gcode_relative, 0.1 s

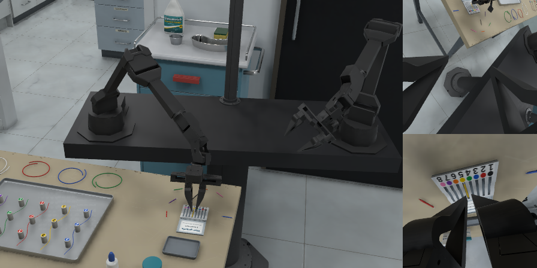R 487 -119 28, 43 -3 -90, 7 100 -1, 8. L 312 185 170, 17 -70 -70, -78 -53 34, 66. Camera 1564 -88 953, -85 -1 -52, -3 100 3

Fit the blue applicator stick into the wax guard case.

T1 G91 G1 X-0.4 Y3.6 Z4.8 A-0.1 B-0.1 C5.4 S13.3
